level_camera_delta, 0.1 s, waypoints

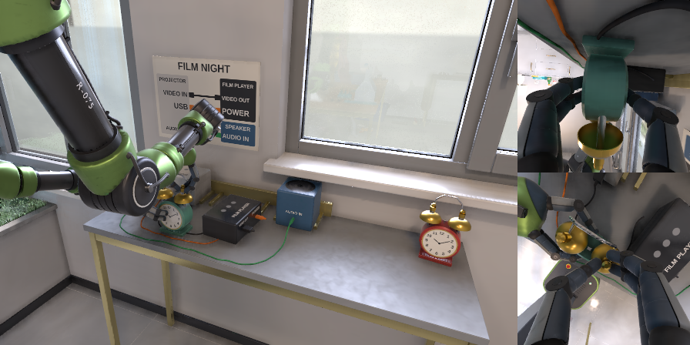R -215 422 897, -6 97 25, 97 0 23, 7, tips 0 -11 145, 12 12 146, -12 13 147. L -264 512 921, 84 42 -35, 39 0 92, 44, tips 0 31 145, 12 -30 146, -12 -30 146. Base. Camera 578, 1 38 92, 100 -2 0

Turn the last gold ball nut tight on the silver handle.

R501501501499543499493t500509496i500493498m500492496 L500505499501499501485t500472491i500524492m500523493 B500500500
